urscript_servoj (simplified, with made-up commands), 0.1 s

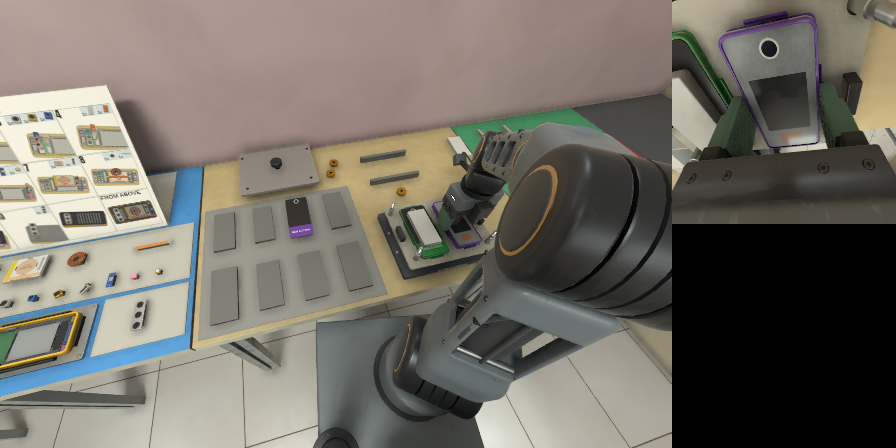R joints 27 0 124 0 56 -37, 357 -153 59, 0 1 -100, 17 -99 -1, 62. Torso joints 385. Base. Head -4 54. Camera 13 161 548, 58 -4 -81, -7 -100 0
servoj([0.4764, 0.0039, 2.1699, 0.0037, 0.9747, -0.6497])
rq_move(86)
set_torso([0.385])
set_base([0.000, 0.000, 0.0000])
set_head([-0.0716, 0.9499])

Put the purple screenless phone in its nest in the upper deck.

servoj([0.4769, 0.0099, 2.1783, 0.0038, 0.9602, -0.6504])
rq_move(104)
set_base([0.000, 0.000, 0.0001])
